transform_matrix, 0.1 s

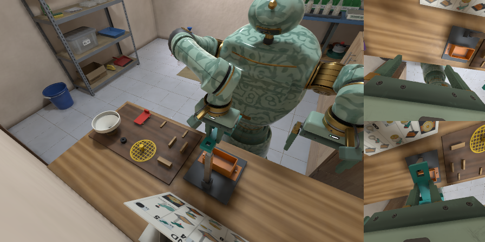R 556 15 286, -1 0 -100, 4 -100 0, 23. L 480 264 301, 0 0 -100, 0 -100 0, 110. Base. Camera 869 160 719, -52 -45 -72, -60 80 -7
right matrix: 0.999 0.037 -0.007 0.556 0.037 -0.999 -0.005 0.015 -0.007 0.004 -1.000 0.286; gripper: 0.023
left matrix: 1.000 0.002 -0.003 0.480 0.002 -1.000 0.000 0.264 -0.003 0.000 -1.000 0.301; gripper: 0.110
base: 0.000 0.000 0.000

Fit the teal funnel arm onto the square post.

right matrix: 0.999 0.037 -0.004 0.556 0.037 -0.999 0.007 0.021 -0.004 -0.007 -1.000 0.280; gripper: 0.016
left matrix: 1.000 0.002 -0.003 0.480 0.002 -1.000 -0.001 0.264 -0.003 0.001 -1.000 0.301
